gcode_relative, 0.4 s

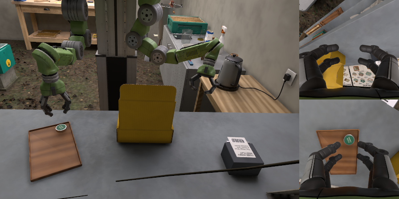R 503 -221 118, 0 0 -100, -39 92 0, 41, tips 19 -28 147, 18 28 147, -18 28 147, -18 -28 147. L 341 469 127, 43 -25 -87, 50 86 0, 46, tips 18 31 130, 18 -31 131, -18 -31 131, -18 31 131. Base. Camera 1275 99 674, -84 9 -54, 7 100 6

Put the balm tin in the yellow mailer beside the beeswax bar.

T1 G91 G1 X1.9 Y-0.7 Z-29.3 A0.0 B0.0 C0.0 S48.1
T1 M100 (thumb) 0.0 -3.8 -0.1
T1 M100 (index) 0.0 3.7 -0.1
T1 M100 (middle) 0.0 3.7 -0.1
T1 M100 (ring) 0.0 -3.7 -0.1
T2 G91 G1 X0.0 Y0.0 Z0.0 A0.0 B0.0 C0.0 S45.4
